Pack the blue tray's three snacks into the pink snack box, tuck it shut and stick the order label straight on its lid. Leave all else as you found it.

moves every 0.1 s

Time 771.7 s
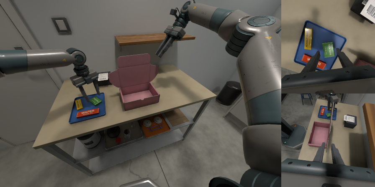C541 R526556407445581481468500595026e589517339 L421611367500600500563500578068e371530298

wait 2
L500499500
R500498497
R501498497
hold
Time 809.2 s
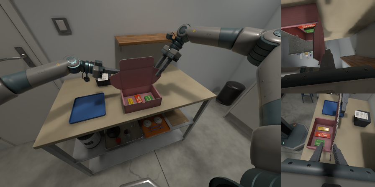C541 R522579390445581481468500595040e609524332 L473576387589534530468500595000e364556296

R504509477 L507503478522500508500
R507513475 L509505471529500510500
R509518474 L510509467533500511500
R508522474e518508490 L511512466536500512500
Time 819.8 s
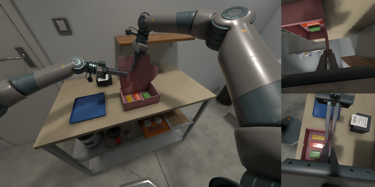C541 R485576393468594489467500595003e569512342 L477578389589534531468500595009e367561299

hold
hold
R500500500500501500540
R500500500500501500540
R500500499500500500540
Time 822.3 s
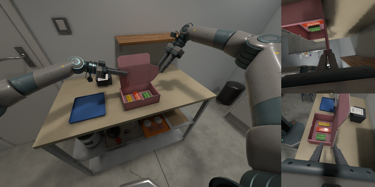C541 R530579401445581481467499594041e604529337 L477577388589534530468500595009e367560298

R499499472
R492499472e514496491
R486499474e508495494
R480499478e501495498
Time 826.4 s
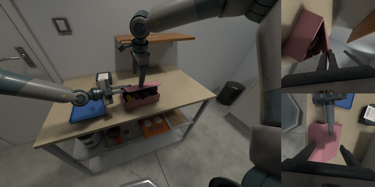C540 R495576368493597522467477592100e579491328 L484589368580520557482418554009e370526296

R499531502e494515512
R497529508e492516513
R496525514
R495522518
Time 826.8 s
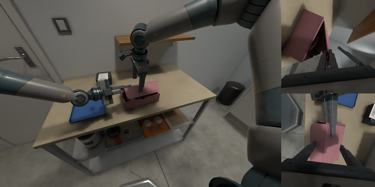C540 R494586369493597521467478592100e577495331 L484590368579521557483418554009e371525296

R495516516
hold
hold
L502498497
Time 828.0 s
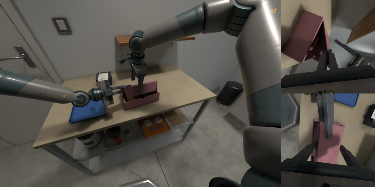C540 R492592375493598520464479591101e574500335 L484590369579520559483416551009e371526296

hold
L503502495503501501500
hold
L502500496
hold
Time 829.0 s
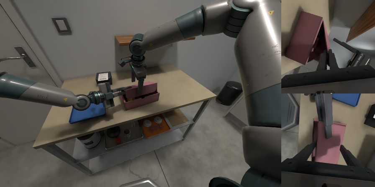C540 R492594374493598520463478590101e574501335 L484592368578517560485412545009e370529297

R502508496 L503511492511501504500e497522504
R502507495 L503512492511501505500e497523504
R502505495 L503511493509501504500e496522503
R503503493 L503510494507501504500e496520502
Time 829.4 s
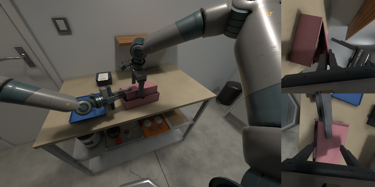C540 R493598372492598521463478590101e574502335 L485595366577513563489406533009e370535298

R508502483 Le497515501
R512502472
R511504474 L502503496501501501500
R507507483 L501502497
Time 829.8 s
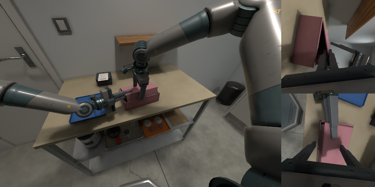C540 R495599367492597521464477590100e577500334 L485596366577512563491405529009e369539298

R504506493
hold
hold
R501501499
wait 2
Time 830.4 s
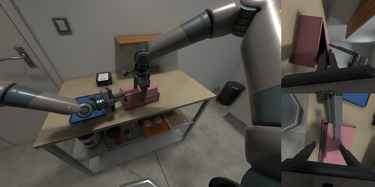C540 R496601365492597521464477590101e578500334 L485597365577512562492405529009e369539299

L500500499499500500512
hold
hold
hold
L498498497
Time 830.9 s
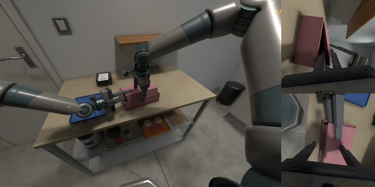C540 R496601364492597522464477590100e578500334 L485597365577512562492405529021e369539298

L492497492e487511489
L484496486e474517478
L476495480e464523467
L471494476e464518463
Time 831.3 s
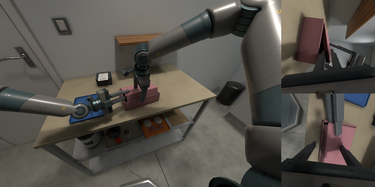C540 R496601364492597522463477590100e578500334 L481596362577513562492405530021e362542293

L470495474e464516460
L473495477e469517462
L479496481e474516467
R502502498 L486497487e483513477
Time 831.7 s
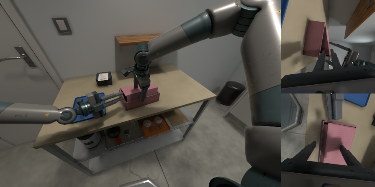C540 R496601365492597522464477590101e578500334 L472595355577512562492405529021e352547281

R503505497499498500500 Le490508487
R504510496
R504513496 L500499498
R503515496
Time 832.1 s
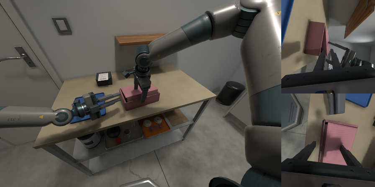C540 R497603364491597521462477590101e579501335 L470595353577512562491405529021e349549277

R502514497e495505504
R502512498 L501499499
R502510498
R502507499
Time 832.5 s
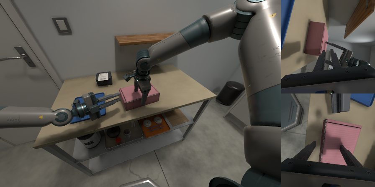C540 R497606363491597521462477590101e578502335 L470595353577512562491405529021e349549277

hold
R501503499
hold
hold
R501492498 L492500508502497501500
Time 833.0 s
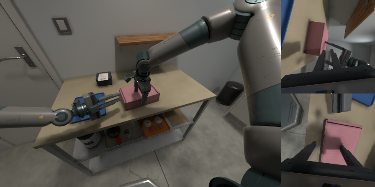C540 R497607364491597522462477589101e578503336 L470594353577512562491405529021e349549277

R502481499499500499460 L482501519503494503509
R503471504499500500460 L467503534505489505500
R506466510499500500460 L455504546507484507500e500499499
R513466524496500499460 L447507555508481509500e501498502
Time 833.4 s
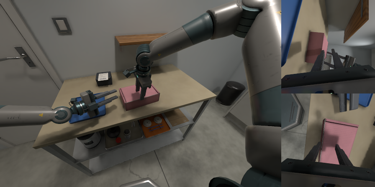C540 R497602364491597521462478590060e580500334 L463595360572512568493404525030e349548276

R521469538493500497460 L444509559508479510500e503501506
R527472550490500495468 L443510561507479511500e505503509
R530477555488500495500 L442511561506478511500
R531481556487500495500 L441510560505478509500
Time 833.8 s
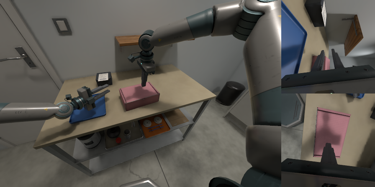C540 R505592379496599511461488591000e582504335 L443599382551513585500401515030e350549278

R530484553489500495500 L443508557504478507500
R524488543492500496500 L451507549503481504500
R517491531 L461505538502484503500
R510494517 L475502523
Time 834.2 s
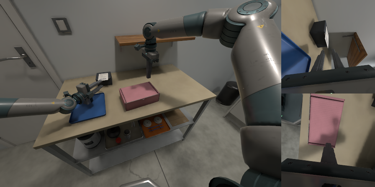C541 R512588393500600500461500592000e578510339 L427602397533512594503401512030e353550283

hold
R502498502 L496499503
hold
hold
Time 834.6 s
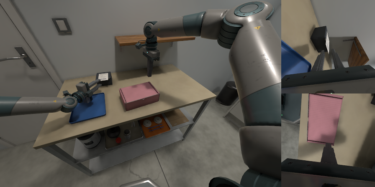C540 R514587396500600500461500592000e577510339 L423602401527512596503401511030e354550284

hold
hold
R501499499
R502499499
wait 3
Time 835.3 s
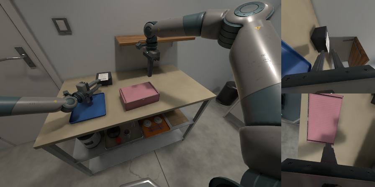C541 R514587396501600500461500592000e577510339 L423603401527512596503401511030e354550284

hold
L503500507
L505501516
L507502524
R501500500 L508503527
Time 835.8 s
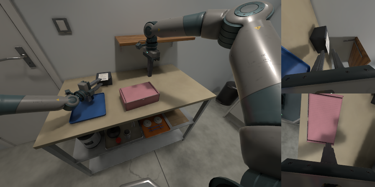C540 R514587396501600500461500592000e577510339 L424603406527512596503401511030e357551287

L508502525
L507501520
L504500512
L503500506500499500470
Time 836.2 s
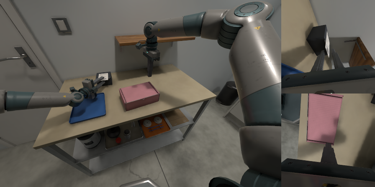C541 R515587396501600500461500592000e577510339 L426604412527512596503401511030e361552292

hold
L501499500
hold
L500498499
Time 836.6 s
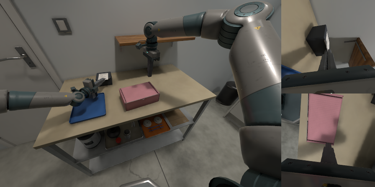C540 R515587396501600500461500592000e577510339 L426604414526511596502401511001e361553293

L500491496
L501482493
L503471486
L507464480e497467492
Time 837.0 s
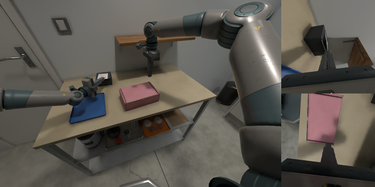C541 R515587396501600500461500592000e577510339 L426600412526512596502401511000e360549291

L516464474
L527468469
L542475466499499500500
L554481463499498500500
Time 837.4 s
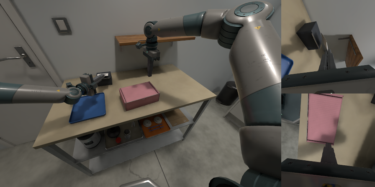C540 R515587397501600500461500592000e577510339 L433589403526512596503401512000e361538290

L562487463500497500500
L566492463500496501500
L567495464500496501500
L568497464500496500500
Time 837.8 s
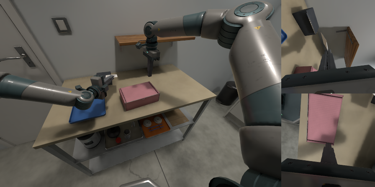C541 R514587397501600500461500592000e577510339 L454586391522512597503401512000e372532299

L568499465500496500500
L569500465500496500500
L569502466500496500500
L568503466500496500500
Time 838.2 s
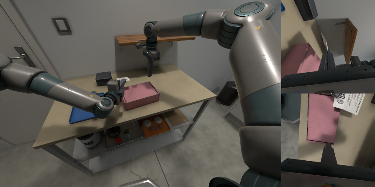C541 R514587397501600500461500592000e577510339 L473586382518513597502401512000e392533313

L566505467501496500500
L562506469501496500500
L549506475
L535504481500498500500
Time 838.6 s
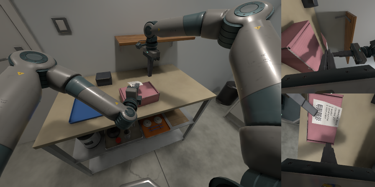C541 R514587396500600500461500592000e577510339 L496588371514512598502401512000e415539323

L519502489
L509500494
hold
hold
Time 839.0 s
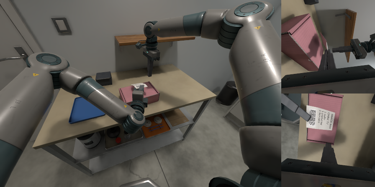C541 R514587397500600500461500592000e577510339 L501589368513513598502401512000e422540324

hold
hold
hold
L498499499
hold
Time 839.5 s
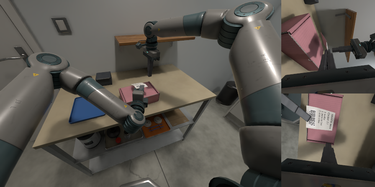C541 R514587397500600500461500592000e577510339 L501589368513512598502401512000e422540324

hold
hold
hold
R492502495 L499506499500499500500
R483506491e488500502 L499514499
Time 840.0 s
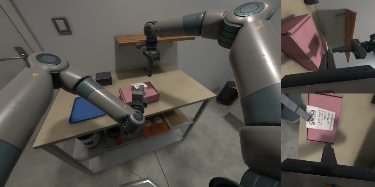C541 R514587396500600500461500592000e577510339 L501589368513512598502401512000e421540324

R470513486e480501504 L499520499
R460518482e473503506 L499522499
R453522479e468506507 L499521498
R452524478 L499519498
